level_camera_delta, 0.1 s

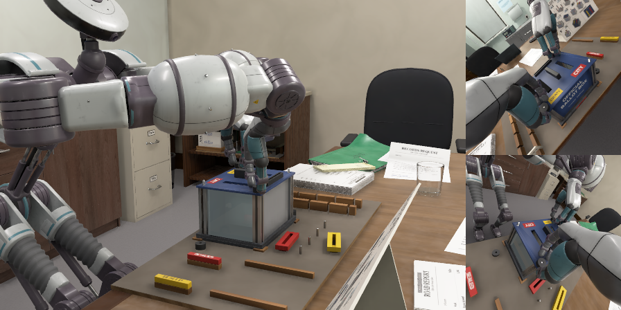R 54 309 1133, 1 100 0, -14 0 99, 28, tips 21 34 153, 34 82 154, 9 82 155. L 13 311 1366, 0 100 0, -69 0 73, 27, tips 22 -34 153, 34 -81 155, 9 -82 154. Base. Camera 1223, 0 21 98, 100 1 0

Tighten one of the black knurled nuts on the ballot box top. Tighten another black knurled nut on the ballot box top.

R499501499499499501501t500499500i500501500 L499500500500500500499t500500500i500500500m500501500 B500500500
